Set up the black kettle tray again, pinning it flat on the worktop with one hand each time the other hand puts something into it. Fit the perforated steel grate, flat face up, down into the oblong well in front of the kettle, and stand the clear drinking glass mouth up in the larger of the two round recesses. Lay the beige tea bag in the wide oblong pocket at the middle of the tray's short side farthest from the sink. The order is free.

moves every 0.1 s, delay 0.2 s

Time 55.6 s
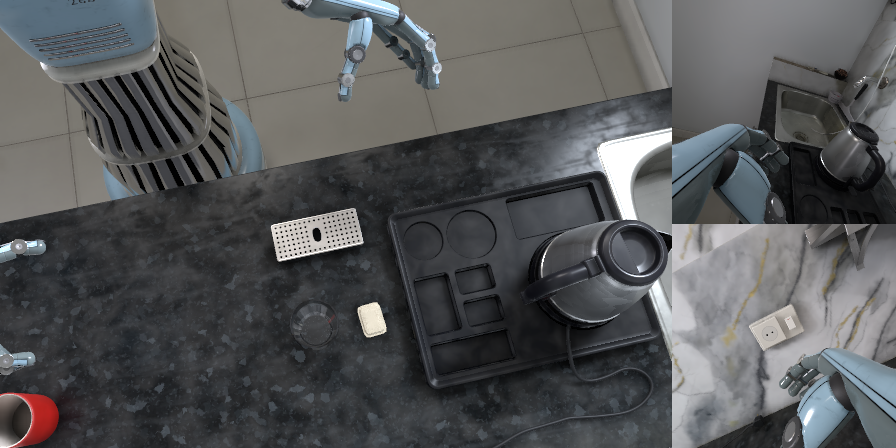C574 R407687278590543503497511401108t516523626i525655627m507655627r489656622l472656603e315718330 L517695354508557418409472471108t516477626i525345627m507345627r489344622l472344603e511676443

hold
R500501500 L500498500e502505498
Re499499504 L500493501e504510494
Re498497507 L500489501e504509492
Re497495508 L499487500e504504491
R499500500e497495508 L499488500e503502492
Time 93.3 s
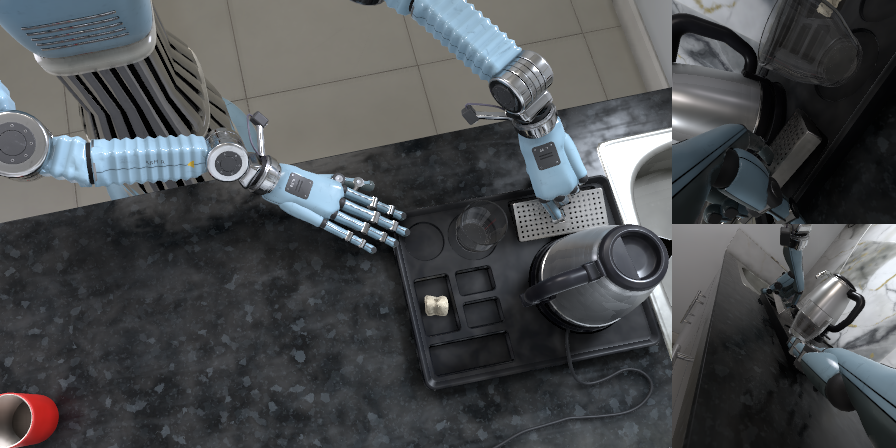C574 R500768331509600497594490469055t557640560i529705587m504718591r480706587l455675577e387707336 L592755338538586534470476592026t517443629i516371627m507430580r491436568l479439560e512701408

Ri501496507 L499500498i500494499r500500502l501500502
Ri502497505 L498500498i500496499
L499502498498502501500i500497499m500502501
Ri501495507 L500503499495503502500i500499499
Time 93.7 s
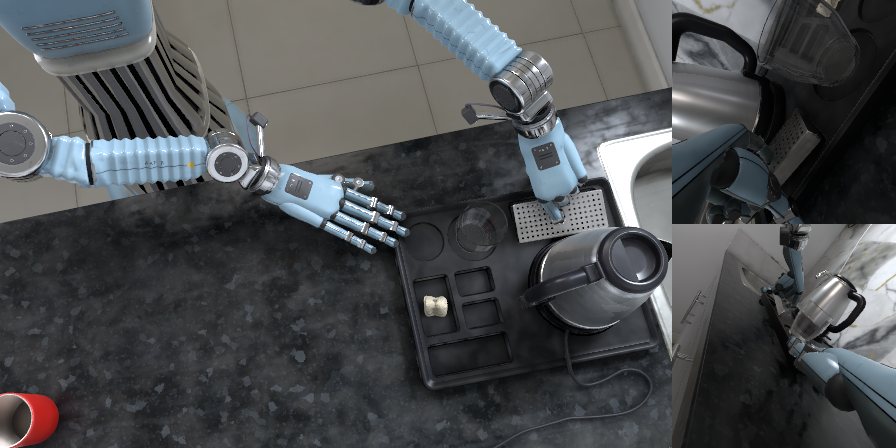C574 R500768331509600497594490469055t557640560i529705587m504718591r480706587l455675577e387707336 L592755338538586534470476592028t517445628i516370627m507431583r491436571l480439562e512701408

Ri501496505 L500504499493504502500i501499500m501501500
Ri501498503 L500505500493504501500i501500500
R497506502i501497504 L500505500494503501500i501500500
L500505500494503502500i501501500m500500499
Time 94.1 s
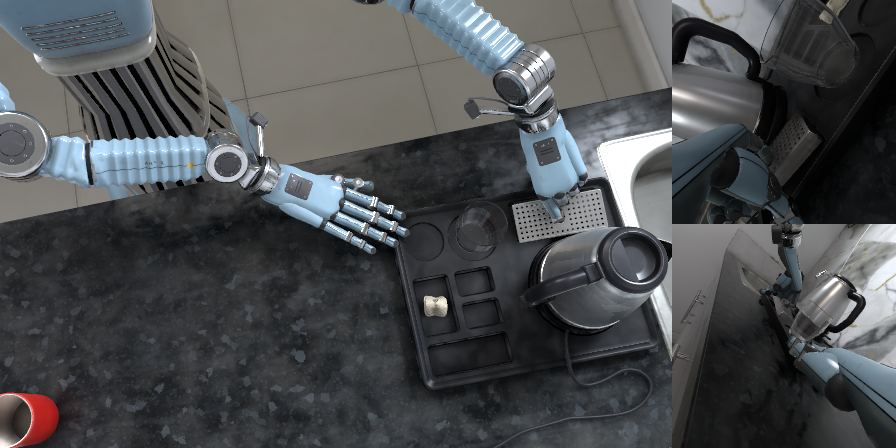C574 R500768331509600497594490469055t557640560i530704587m504718591r480707587l455675577e387707336 L592756338537589525475484595026t517445628i516373627m507431583r491436571l480439563e512703410

Rr502495507 L499504499494504502500i501501500
Ri500497506 L499503499495503501500i501501500
Ri500496507 L499498497
Ri500497506 L497494493i501500500
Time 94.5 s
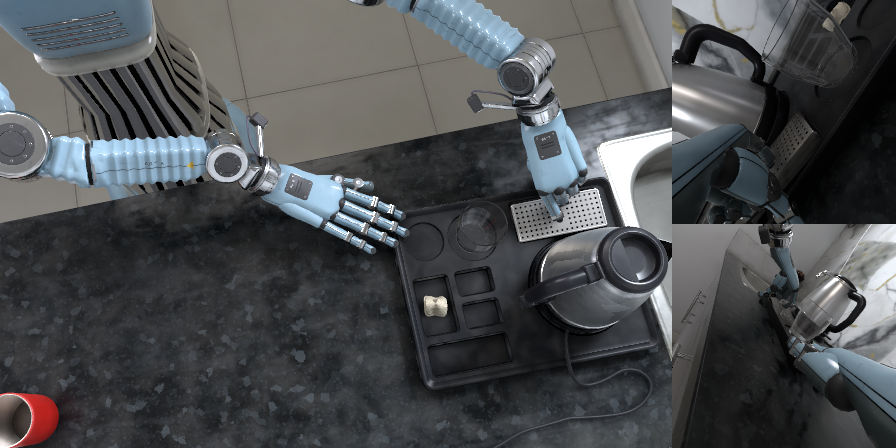C574 R500768331509600497595490469055t557640560i530704586m504718591r480706587l455675577e387707336 L593758338536592515478493597025t517445628i516376627m507431582r491436571l480439563e511706411

L496492491500501500500i501500500
Rr503495508 L496493491
L499495495
hold
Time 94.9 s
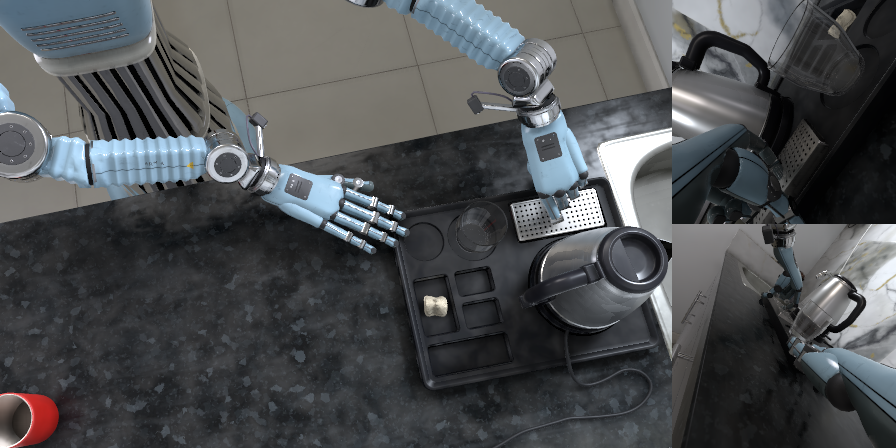C574 R500768331509600497595490469055t557640560i530705587m504718591r480706587l455675577e387707336 L592755335536592514479493598024t517445628i517377627m507431582r491436571l480439563e511705409

Ri500496506 L500500500i499501500
hold
Rr502495509 L500498500
L500487499499500501500
R497504502 L500476500498500501500t499502500i500498500
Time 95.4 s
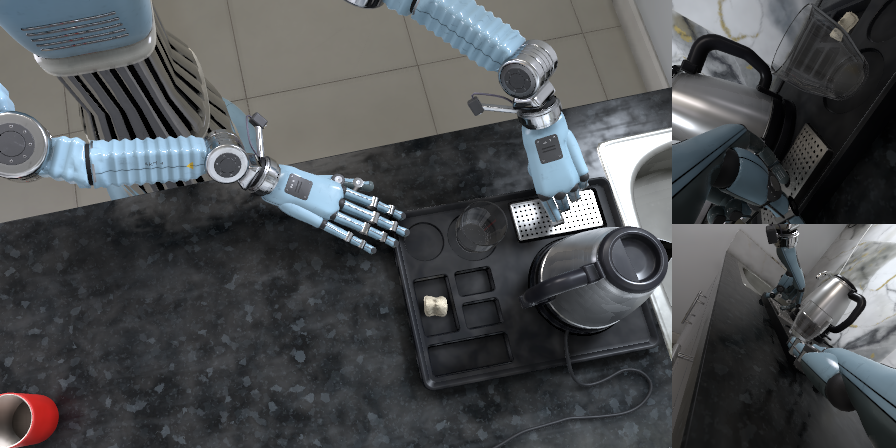C574 R500768331509600497595490469055t557640560i529704587m504718591r480706587l455675577e387707336 L592755335536592514479493598024t517445628i516377627m507431582r491436571l480439563e511704409

R495495502502501505500 L500474506493500503500
R491486499501502505500i500497505 L498479512488499507500t499504500i500496500
R480484492501504503500 L498481516485499508500
R469486486501505501500i500502497r499502496 L498482517484499508500t499504500i500496500
